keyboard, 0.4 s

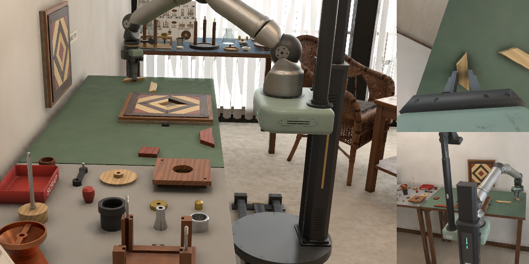R -262 547 2262, 1 100 0, 54 -1 -84, 24. Base. Camera 569, 1 33 94, 100 -3 0

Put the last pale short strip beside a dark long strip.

> d9 r32 s19 q4 x24
